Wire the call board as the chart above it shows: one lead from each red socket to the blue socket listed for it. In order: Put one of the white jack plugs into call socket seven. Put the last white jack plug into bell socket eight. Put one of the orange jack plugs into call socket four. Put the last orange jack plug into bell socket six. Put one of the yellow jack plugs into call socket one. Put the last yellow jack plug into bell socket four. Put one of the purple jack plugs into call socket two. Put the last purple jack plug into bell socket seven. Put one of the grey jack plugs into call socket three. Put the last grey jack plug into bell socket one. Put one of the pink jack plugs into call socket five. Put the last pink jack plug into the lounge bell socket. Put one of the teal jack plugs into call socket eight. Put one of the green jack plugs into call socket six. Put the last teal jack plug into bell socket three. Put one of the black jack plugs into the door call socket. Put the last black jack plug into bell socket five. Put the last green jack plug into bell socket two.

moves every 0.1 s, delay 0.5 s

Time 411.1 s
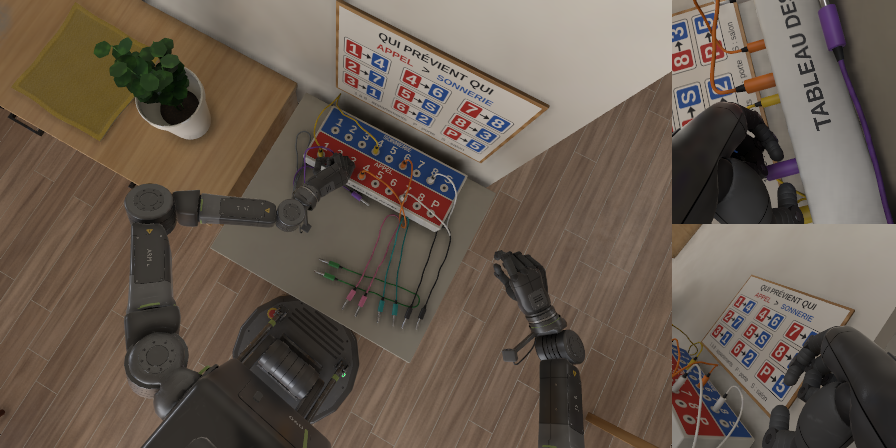C581 R588714264465560572473420554011t517529606i518565608m506543574r490541566l479539560e586673154 L497745335501539592401513495012t516472606i517434607m507456568r490458559l478459554e397704288

L499487485r500500502l501500501
L499490489
L499494493
Ll500501501
hold
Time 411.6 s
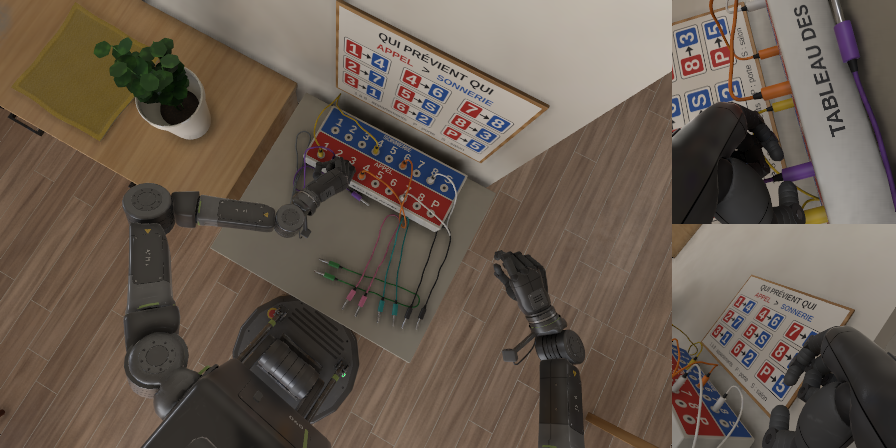C581 R588714264465560572473420554011t517529606i518565608m506543574r490541566l479539560e586673154 L497741330501539592401513496011t517471606i518434608m507456574r490460564l478460558e397703288

hold
L500491491
L500483484498498500500
L500480482492494500500e509491506
L500483482485491500500
L500486483481489499500
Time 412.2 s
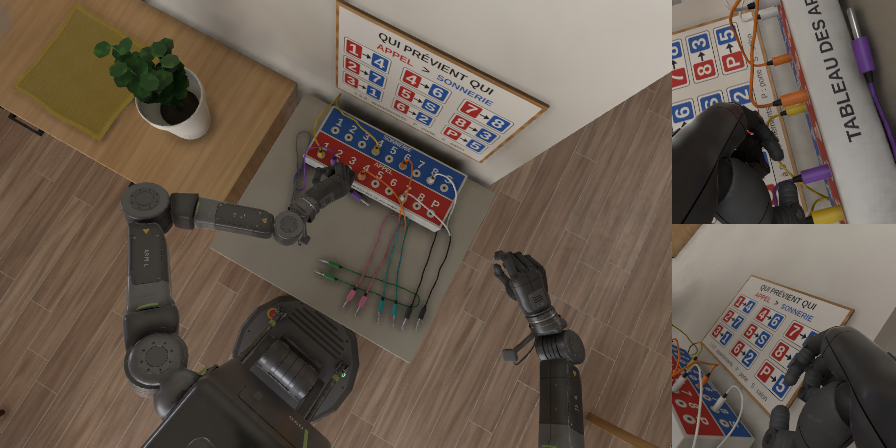C581 R588714264465560572473420554011t517529606i518565608m506543574r490541566l479539560e586673154 L497738326501539592401513495011t517471606i518434608m507456574r490460566l478461560e396702288

L501489484480488498500t500504500i500497500
L501490483479487498500t499509500i499492500
L500492483479487497500t498513502i498487501
L500495484479487495500t497516509i498484509
L499498484480487494500t498515514i498483517
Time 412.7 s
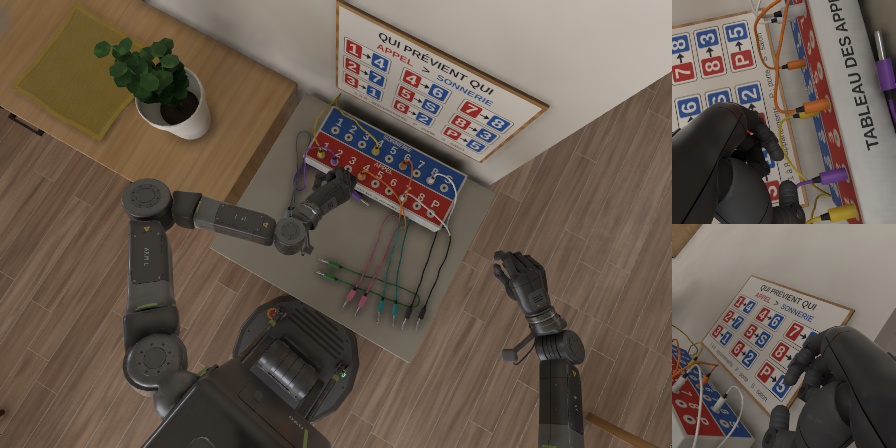C581 R588714264465560572473420554011t517529606i518565608m506543574r490541566l479539560e586673154 L497731319494550587402512487011t517471606i518434608m507456574r490460566l478461560e399699290

L500500484480487493500t500516514i500486514
L500503486481488492500t501518509i500486507
L500506487481488491500t502516503i501488501
L501509488482488489500t500510500i500489499e496506498
L501511490482488488500t499506499
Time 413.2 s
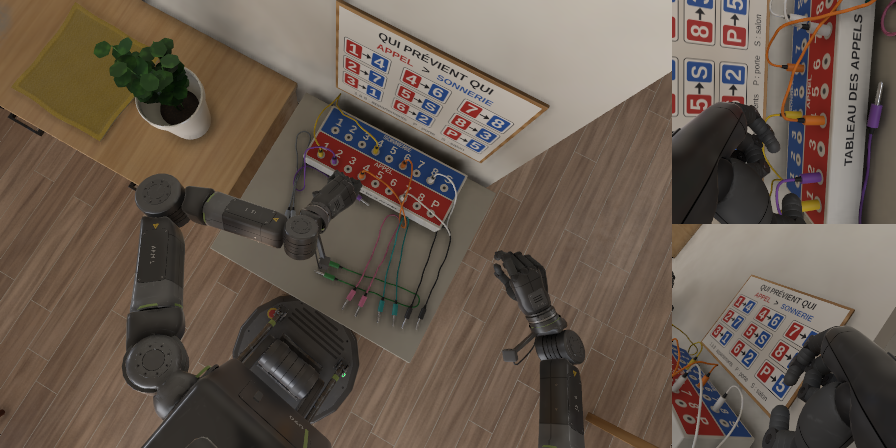C581 R588714264465560572473420554011t517529606i518565608m506543574r490541566l479539560e586673154 L497728309481579559408508461030t516484610i516421611m507456574r490460566l478461560e408698292

L501513492483488488500
L502515494484488487500
L502516497484488485500
L502517500485488484500
L503517501486488484500
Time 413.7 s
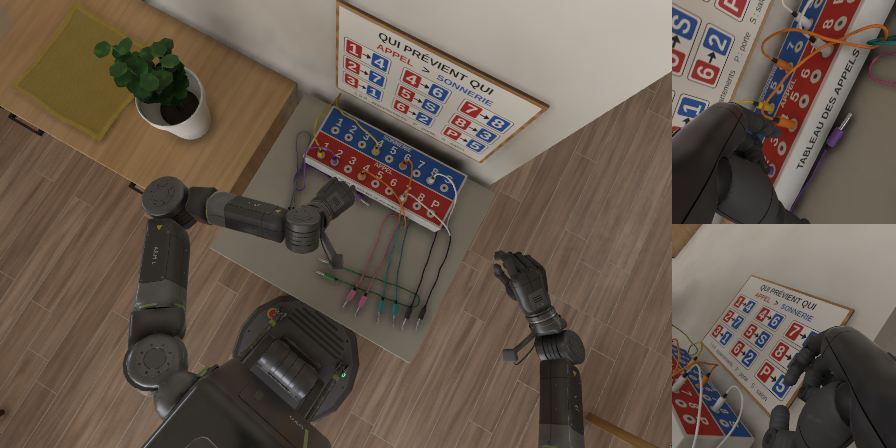C581 R588714264465560572473420554011t517529606i518565608m506543574r490541566l479539560e586673154 L498732300487597523421504439068t516509624i515396624m507456574r490460566l478461560e409701292

L503515503489489485500
L503513503491491487500
L502510503493493489500
L501507503495495491500
L500504501497497495500
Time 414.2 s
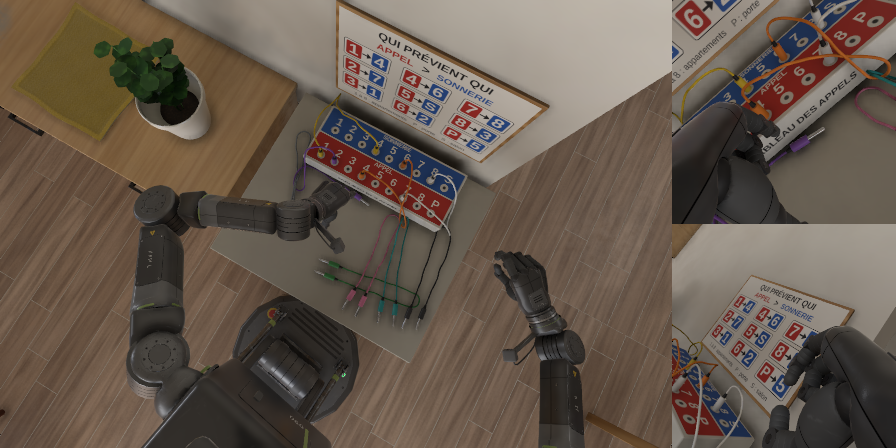C581 R588714264465560572473420554011t517529606i518565608m506543574r490541566l479539560e586673154 L500740297511599492438501422071t515512623i515396624m507456574r490460566l478461560e401708288

hold
hold
hold
L504502498
L508507497
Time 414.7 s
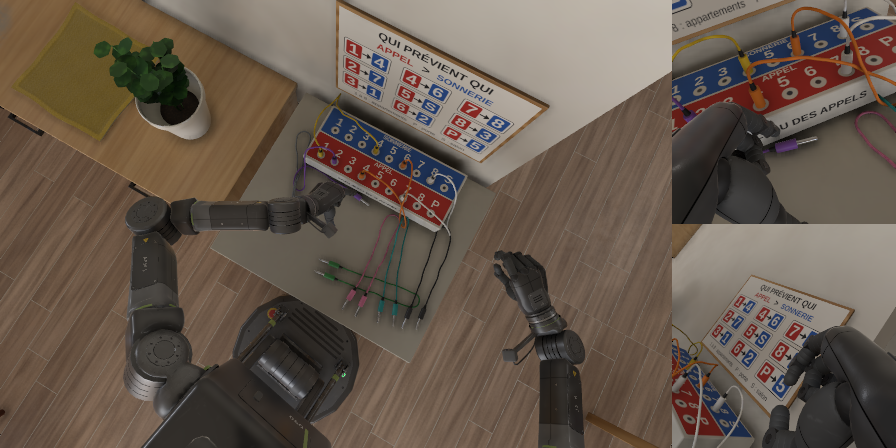C581 R588714264465560572473420554011t517529606i518565608m506543574r490541566l479539560e586673154 L503747298536591480451500413071t515512623i515396624m507456574r490460566l478461560e394714283

L512511497
L514513497
L515514496
L514514496
L509513498
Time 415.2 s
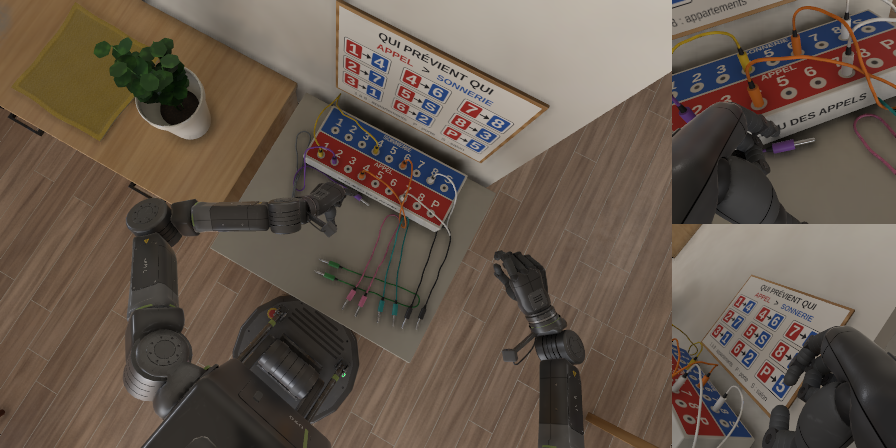C581 R588714264465560572473420554011t517529606i518565608m506543574r490541566l479539560e586673154 L504748298537591479451500413071t515512623i515396624m507456574r490460566l478461560e395715283

L503510500
L500507501
L499505500e500499500
L498503498
L495500496
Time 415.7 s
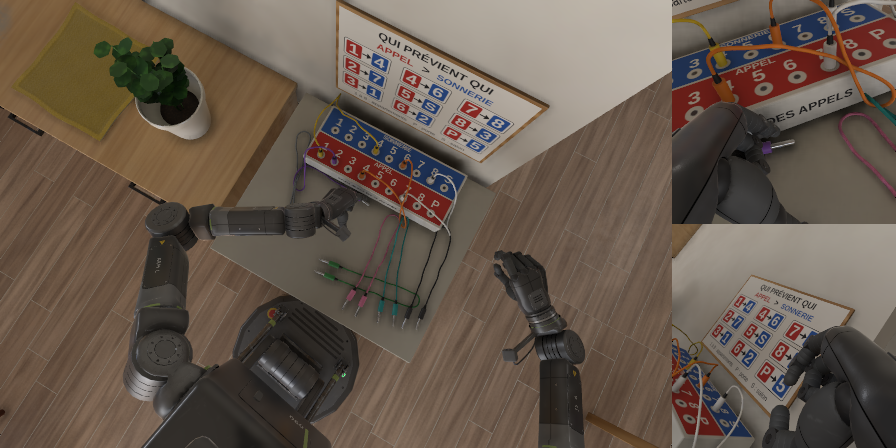C581 R588714264465560572473420554011t517529606i518565608m506543574r490541566l479539560e586673154 L511755296537591479451500413071t515512623i515396624m507456574r490460566l478461560e402720281

L493499493
L492498493
L493499501
L493499510
L490499513
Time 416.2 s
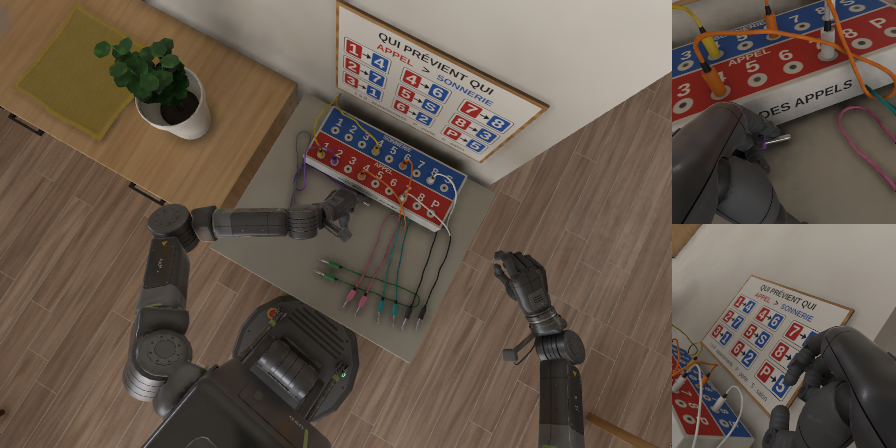C581 R588714264465560572473420554011t517529606i518565608m506543574r490541566l479539560e586673154 L512759296537591479451500413071t515512623i515396624m507456574r490460566l478461560e403721281

L486499509
L485499500
L485499492
L486499487
L487499485i500498499
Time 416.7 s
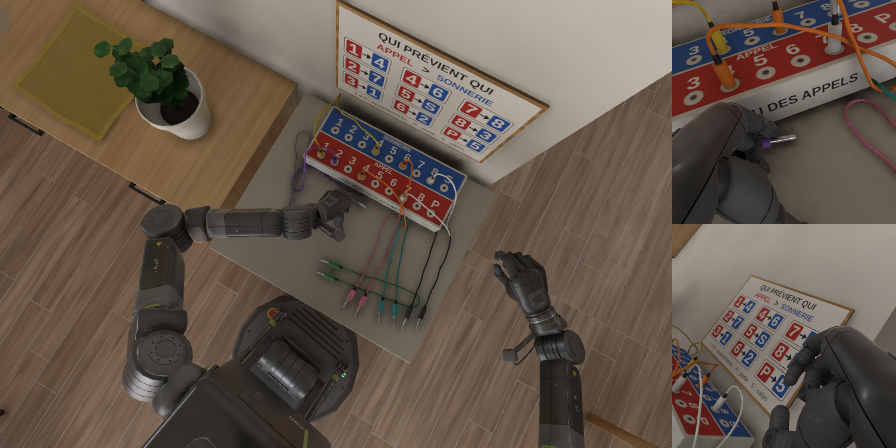C581 R588714264465560572473420554011t517529606i518565608m506543574r490541566l479539560e586673154 L508759297537591479451500413071t515512623i515396624m507456574r490460566l478461560e400720280

L489499485
L490500485
L491499487i500497499
L493498490
L496496495500502500500i500497499
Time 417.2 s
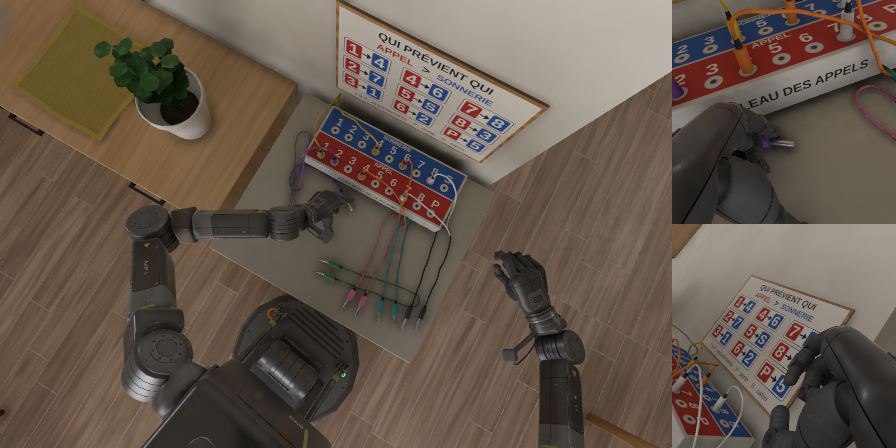C581 R588714264465560572473420554011t517529606i518565608m506543574r490541566l479539560e586673154 L502759296537591479451500413071t515512623i515396624m507456574r490460566l478461560e392718279

L498493500500505499500t500493501i500503501
L500491505499508499500t500487501i500509501
L501491508499509499500t500486500i500512501
L502491511499510498500t500488495i500512497e499484508
L502493513498511498500t500489489i500511490
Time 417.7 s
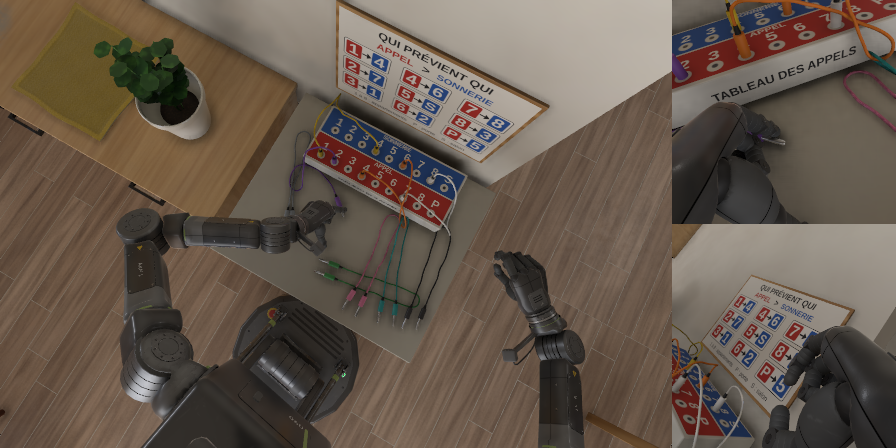C581 R588714264465560572473420554011t517529606i518565608m506543574r490541566l479539560e586673154 L497759288537591479451500413072t515512623i515395624m507456574r490460566l478461560e387718277

L502495514498511498500t501488484i501513483
L502497515499511498500t501490487i501511486
L502497516499511498500t501488492i501510492
L503499515499511499500t501490497i501510498
L503500513499510499500t501489500i501510500
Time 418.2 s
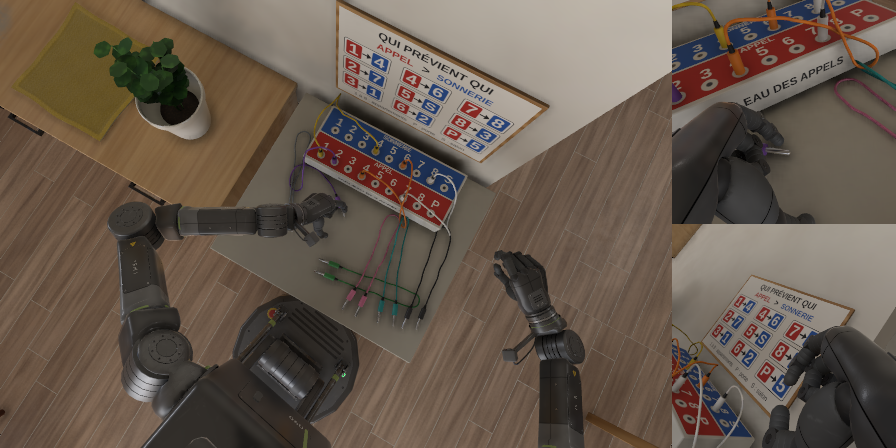C581 R588714264465560572473420554011t517529606i518565608m506543574r490541566l479539560e586673154 L497755292535589472438500421046t515494622i515411624m507456574r490460566l478461560e386712280

L502499511499509499500t500496499i501505498m500500499r500500499l501500499
L501499508499507499500t499505500i500501500m500500501r500499500l501500500
L501499506499505499500t500501500i500502500
L500500503i500502501r500500501
L500499501500501500500
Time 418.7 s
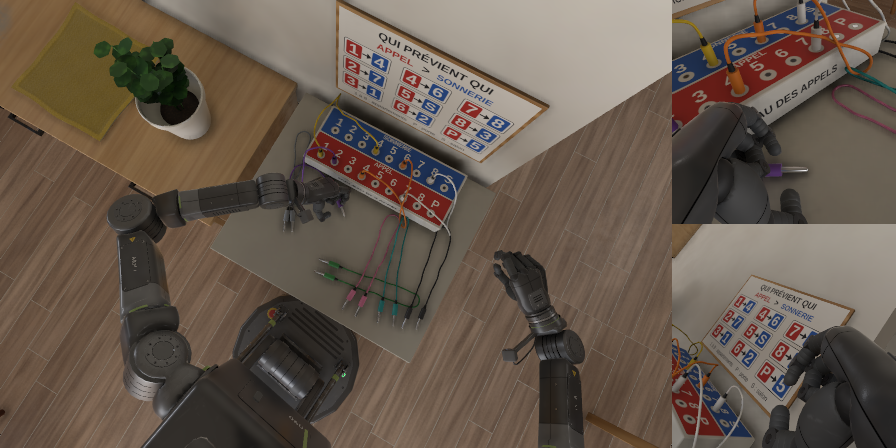C581 R588714264465560572473420554011t517529606i518565608m506543574r490541566l479539560e586673154 L499754300531588463423500436019t517477606i517430608m507456574r490460566l478461560e388708283

L500499499t500497500
Lt501491497i502509496m500500498r500500498l500499498
L499499499501500500500t500498500i500500501m499500500r500500499l500500499
L500499502504503502500i499498501
L500498505507506504500m500500501r500500501l500500501
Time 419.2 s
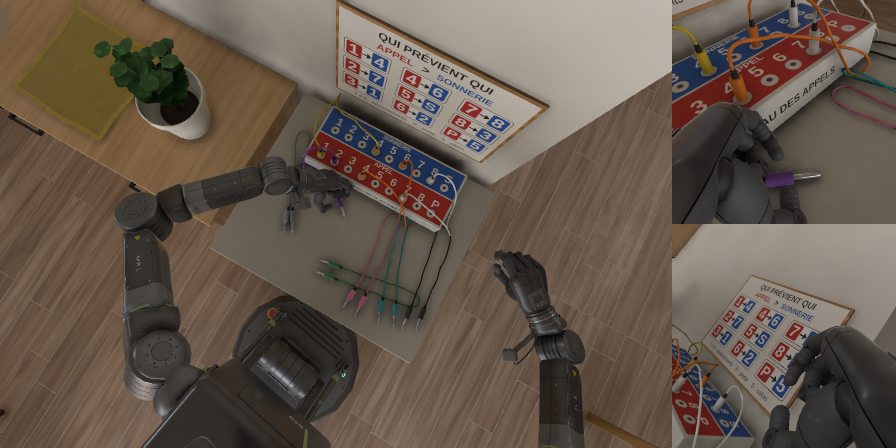C581 R588714264465560572473420554011t517529606i518565608m506543574r490541566l479539560e586673154 L499755304528587459418500443015t517475607i517434608m507456574r490460566l479461560e391708285

L501498506508507505500
L500498505507506504500
L500499503505504503500
L499500501504503502500
L499503500504501502500
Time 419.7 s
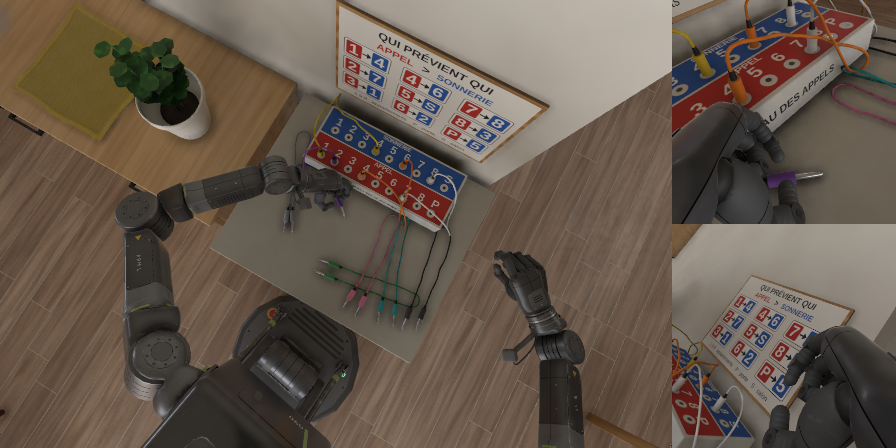C581 R588714264465560572473420554011t517529606i518565608m506543574r490541566l479539560e586673154 L499755305525589461416500446010t517471606i518436608m506456574r490460565l479461559e392708285

L500507499504499502500
L501510498505498503500
L500512498506498503500
L500512499506499503500
L499510498505499502500
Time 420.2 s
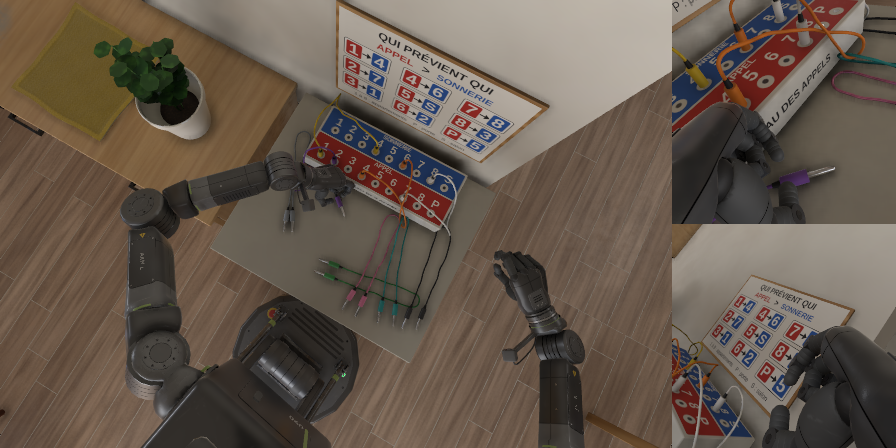C581 R588714264465560572473420554011t517529606i518565608m506543574r490541566l479539560e586673154 L499755307516594469411500454011t517472607i517435608m506456574r490460566l479461560e395707286

L495507497499499500500
L490505496494500497500
L488504496492502496500
L489506496492503496500
L495505499495502497500
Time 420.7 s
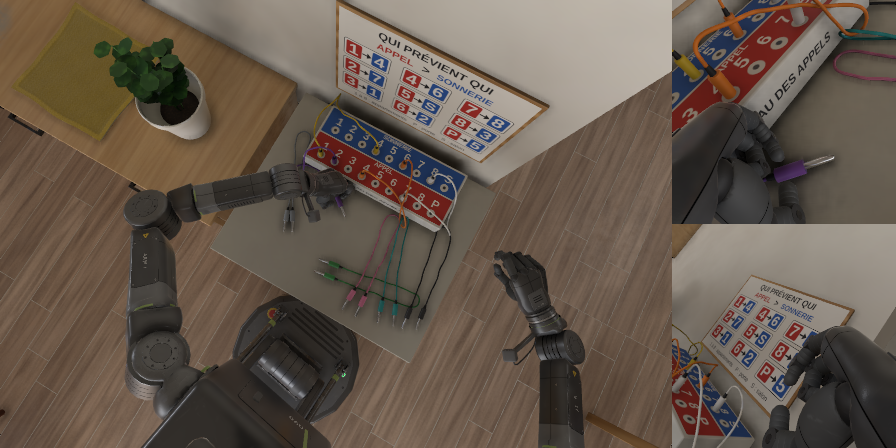C581 R588714264465560572473420554011t517529606i518565608m506543574r490541566l479539560e586673154 L499761307512597478413500451011t517472607i517435608m506456574r490460566l479461560e396708286

L501504500
L503504500
Lt499497500i500502500
Lt500495501i501504501
hold
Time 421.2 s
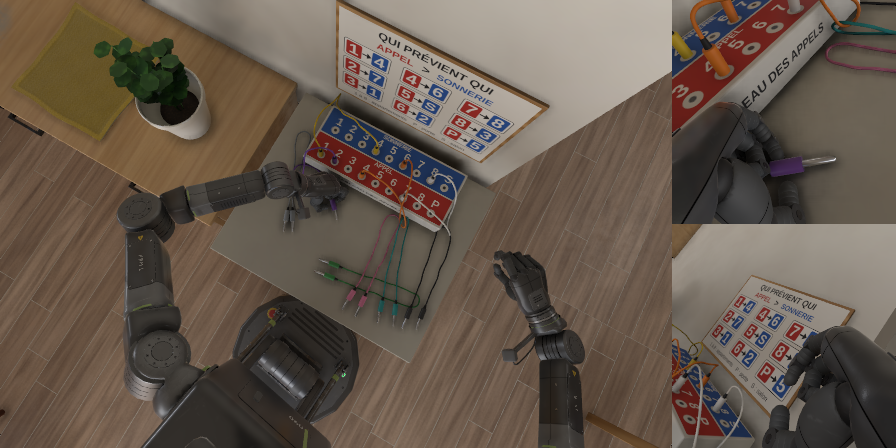C581 R588714264465560572473420554011t517529606i518565608m506543574r490541566l479539560e586673154 L495764305517594469412500453011t518471606i517435608m506456574r490460566l479461560e392709284

Li500504500
Lt499498500i500505500
Lt499498500i500505500
Lt500498498i501504498m500500499
Lt501487493i503512493m500500497r500500497l500500498
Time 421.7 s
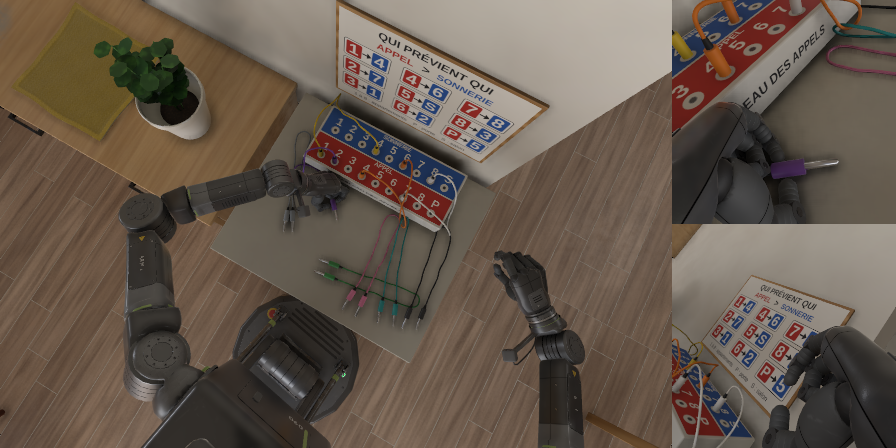C581 R588714264465560572473420554011t517529606i518565608m506543574r490541566l479539560e586673154 L496764306517593468412500453008t518470606i518437607m506456574r490460566l479461560e393710284

Lt502479487i504519487
Lt502478486i503520486m500500497r500500497l501500497
Lt502476486i502521487m500500497r500500497
Lm500500497r500500497l501499498
Lm500500497r500500497l501500498
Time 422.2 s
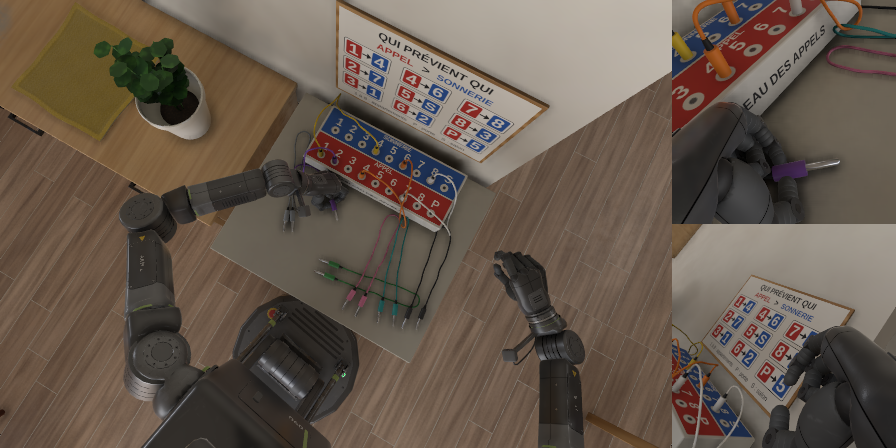C581 R588714264465560572473420554011t517529606i518565608m506543574r490541566l479539560e586673154 L496764306517593468412500453003t519467606i519442607m506456574r490460566l479461560e393710284

Lm500500497r500500497l500500498
hold
L499501499t502477485m500500497r500499497l500500498e500497502
L501493499504500502500
L503482499508500504500
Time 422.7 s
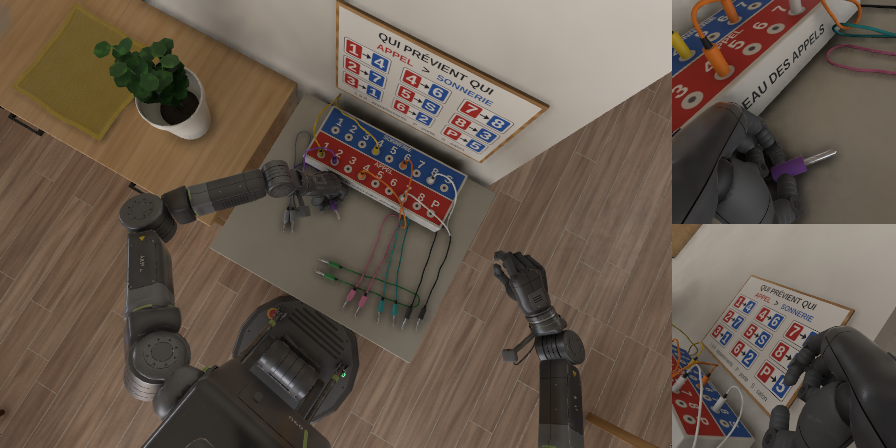C581 R588714264465560572473420554011t517529606i518565608m506543574r490541566l479539560e586673154 L496764306517593468412500453000t519465605i519444606m507456569r490460561l479460556e393710284

L507470500511500506500t502478485i504520486m500499498r499499499l500499498
L510463500514500507500t501482489i503516489m500499498r499499498
L515459501516500508500t501484491i503514491m500499498
L519458504517499508500t501488494i502511494r500499499l500499499
L523460505517499508500t501487492i502512493r500498500
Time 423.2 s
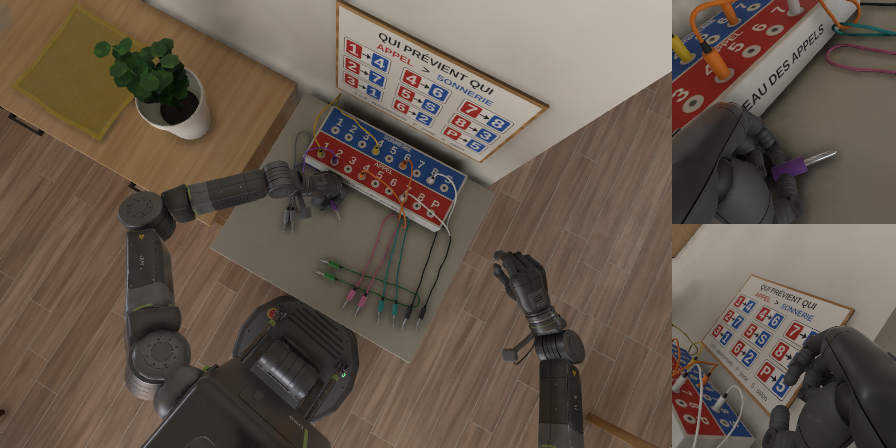C581 R588714264465560572473420554011t517529606i518565608m506543574r490541566l479539560e586673154 L496764306516594470412500453000t519465606i519443607m507456565r490459557l479460553e393708285

L525462506518500509500t501487492
L527464507518500509500t501489493i498510494r500499500l500499500
L529466507518500508500t501489494
L531469508518500508500e548480503
L534470509518499509500
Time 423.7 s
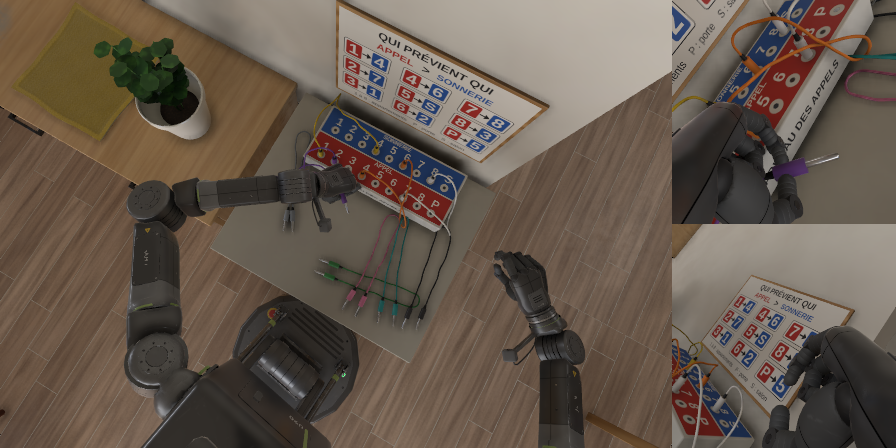C581 R588714264465560572473420554011t517529606i518565608m506543574r490541566l479539560e586673154 L504743308502600499412501452002t518466606i522443608m507455562r490458555l478459551e401702290

L535474510518499508500i502510495
L536478511518500508500t501486492i503512493
L538481512518500508500t501484490i503514491
L539485513518500508500t502481488i504516489
L540492513518500508500t502479487i504518488
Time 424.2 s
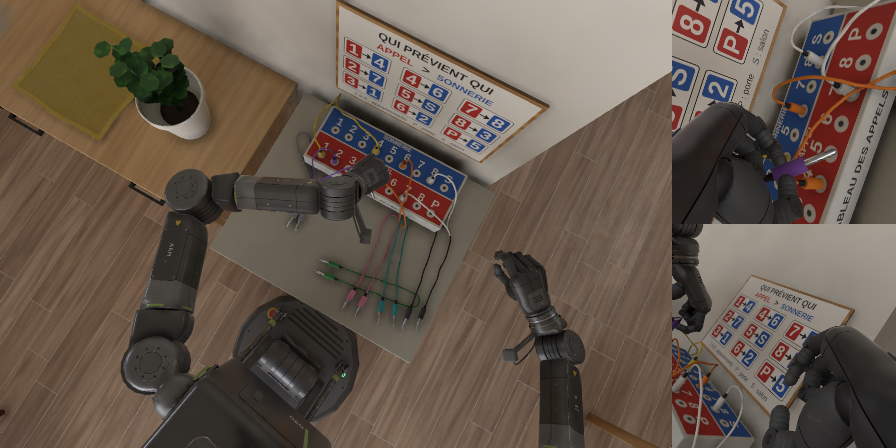C581 R588714264465560572473420554011t517529606i518565608m506543574r490541566l479539560e586673154 L519725314485594531412502452002t519466606i518443607m507455562r490457556l478458551e424694294

L540500513518501508500t502477485i504520486
L532515510518501507500i505521485
L521530507518501507500
L511538503516501507500e522518480
L503536500514501506500
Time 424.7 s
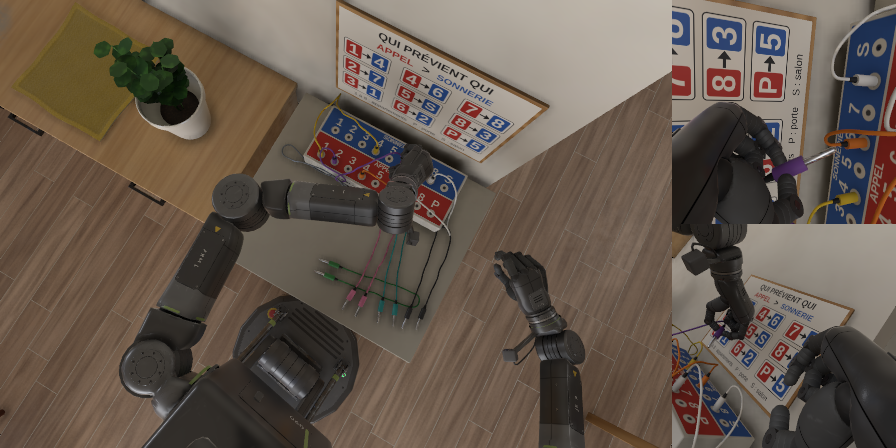C581 R588714264465560572473420554011t517529606i518565608m506543574r490541566l479539560e586673154 L539715323471576558412503452001t519465606i519443607m507455562r490457556l478458551e451686289

L499529499511501504500
L498522499508500503500
L498512499505500502500t501479487i504520487
Lt501483490i504517490m500499499r500499499l500500499
Lt500487493i502513493
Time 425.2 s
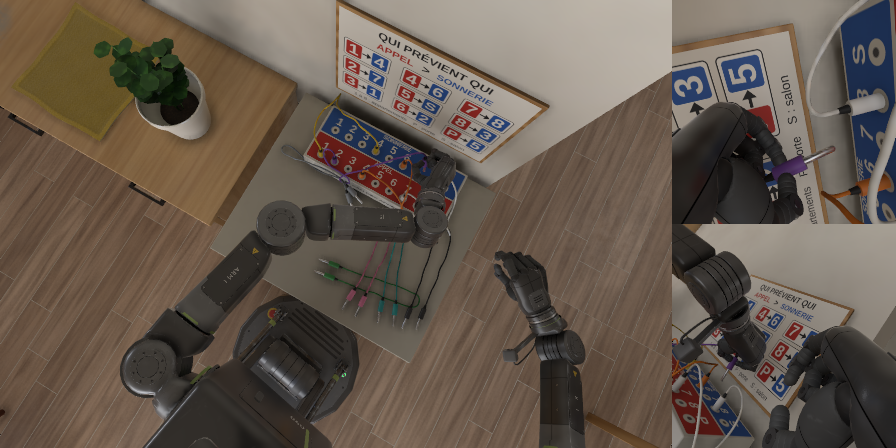C581 R588714264465560572473420554011t517529606i518565608m506543574r490541566l479539560e586673154 L552726327461549578412504454001t519465606i519443607m507455562r490457556l478458551e470689277

Lt500488494i502512494
Lm500501501l501500500
Lt501486493i498513493r500501501l501500501
L498499501t502483491i496513492
L498500501t503481488i497516489
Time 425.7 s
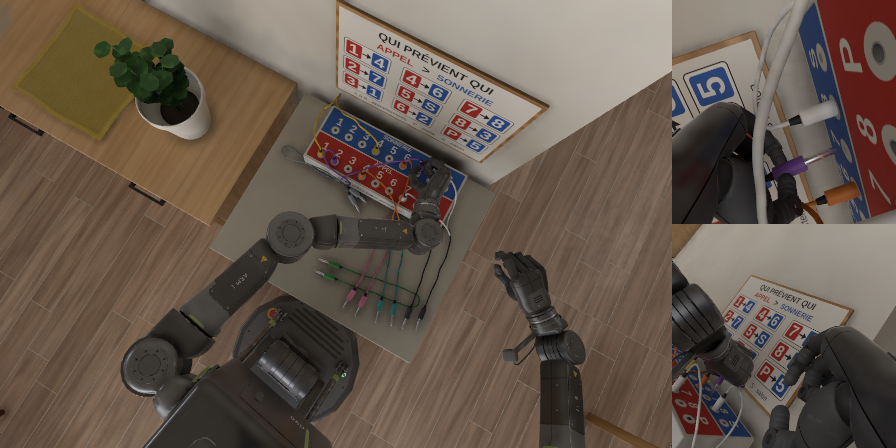C581 R588714264465560572473420554011t517529606i518565608m506543574r490541566l479539560e586673154 L552734327460539583411505454001t519465606i519443608m507454562r490456555l477458550e473695273

Lt503485491i501514491r499500499
L498499500t502487493i502512493
hold
hold
L498499500501501497500
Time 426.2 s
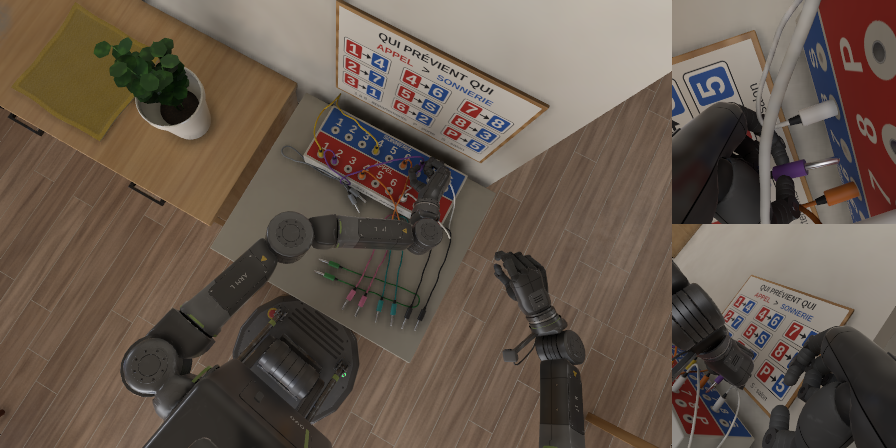C581 R588714264465560572473420554011t517529606i518565608m506543574r490541566l479539560e586673154 L552734327460539583411505454001t517465607i519443608m507455562r490457556l478458550e473695273

L497500501502501494500
L497502501502501495500
L498503501
L498504500
L498505499
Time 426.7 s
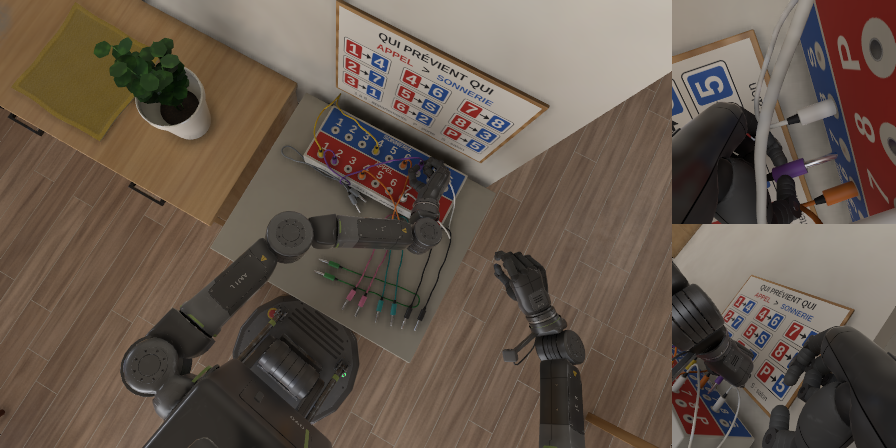C581 R588714264465560572473420554011t517529606i518565608m506543574r490541566l479539560e586673154 L552734327460539583411506455002t517466607i518443608m507455562r489457555l478458550e473695273

L500504496
L501502495t502484491i503515491r500500501
L500500496t503482489i504517489
Lt503479487i504519487
Lt504477485i505521485
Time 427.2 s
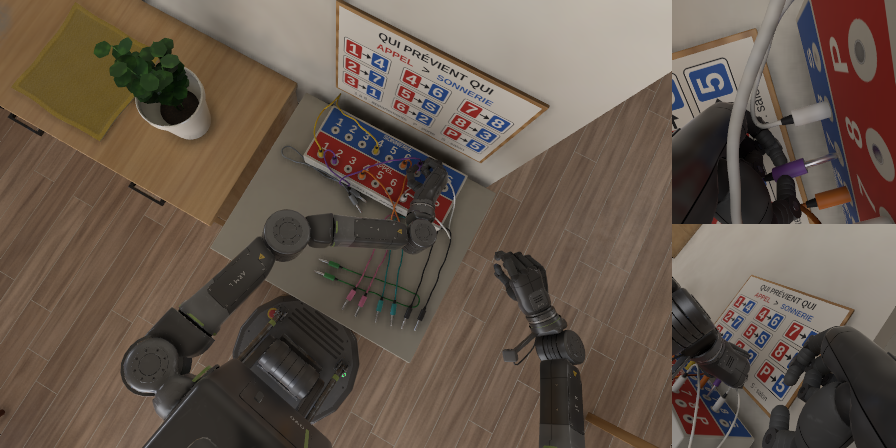C581 R588714264465560572473420554011t517529606i518565608m506543574r490541566l479539560e586673154 L551736328463539584411512456002t517466607i519443608m507455562r489457555l478458550e471697274

Lt504475483i505522483
L499500499t504474482i506523482
L499503499
L499506499
L498507499
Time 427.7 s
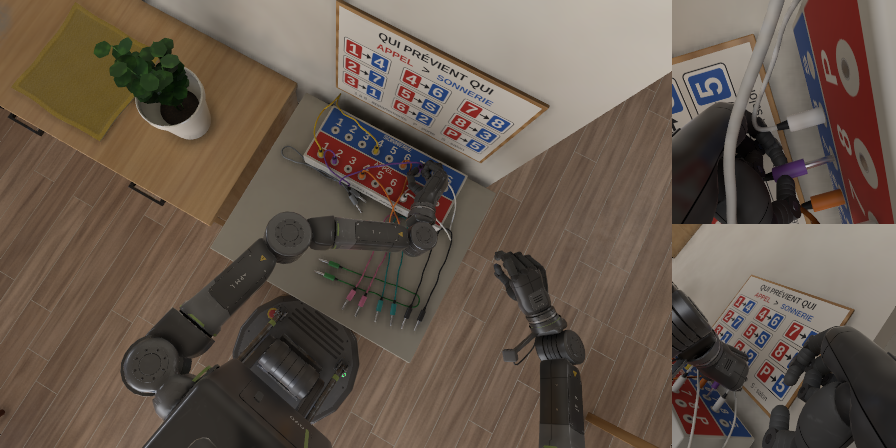C581 R588714264465560572473420554011t517529606i518565608m506543574r490541566l479539560e586673154 L552737326463539584411512456001t517465607i519444608m507455562r489457556l478458551e472698273

L497509499
L496511499
L496513500
L496514500
L495515499
L495517499
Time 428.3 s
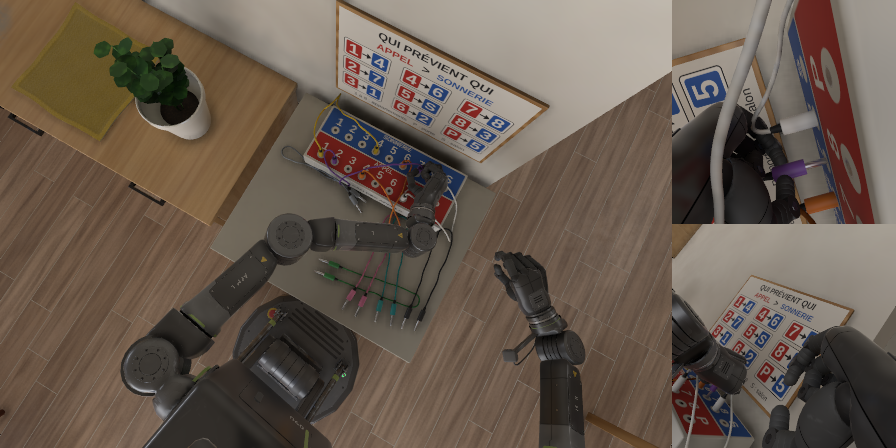C581 R588714264465560572473420554011t517529606i518565608m506543574r490541566l479539560e586673154 L552739326464539585411512456001t516465607i518443608m507455562r489457556l478458551e472699272

L495519500
L495518500
hold
hold
hold
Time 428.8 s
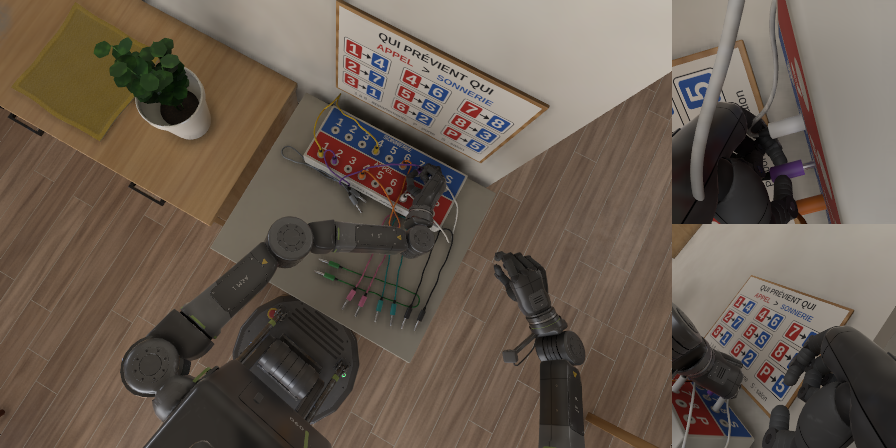C581 R588714264465560572473420554011t517529606i518565608m506543574r490541566l479539560e586673154 L552741326464539585411513456000t514464606i518443608m507455562r489457556l478458551e472701272

L494512499
L494515499
hold
hold
hold
L497506500e503499498
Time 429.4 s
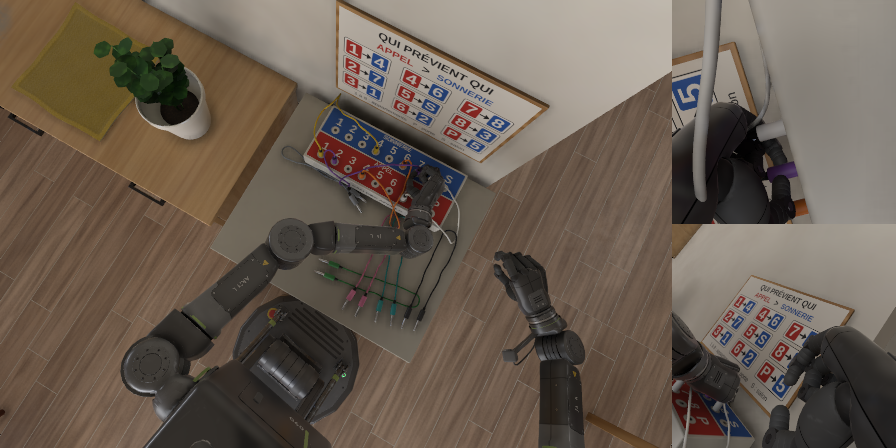C581 R588714264465560572473420554011t517529606i518565608m506543574r490541566l479539560e586673154 L552744326464540585411513456000t513464606i518442609m507455562r489457556l478458551e472702271

L498500500t508476483i506525481e504497499
L499499500t506482489i504518487m500500502r500501502l501501502e503498498
Lt504495497i501504495m500502507r501504504e503499497
Lt503506501i499493499m500501507r500502508l501503506
Lt503508501i499492499m500502509r500501507l501502507
